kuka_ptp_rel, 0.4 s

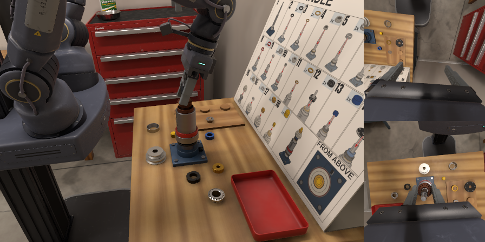R joints 2 30 6 94 -20 81 16, 409 -226 186, -36 0 -93, 1 100 0, 36. L joints -14 17 3 83 -20 86 20, 452 184 342, 0 0 -100, 0 100 0, 110. Torso joints 503. Base. Camera 337 -831 481, 9 85 -52, 99 -14 -5

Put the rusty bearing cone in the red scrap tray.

R: PTP_REL {A1 -1.98, A2 -3.88, A3 0.73, A4 -4.65, A5 1.46, A6 8.74, A7 -0.51}
R: GRIP(0.0)
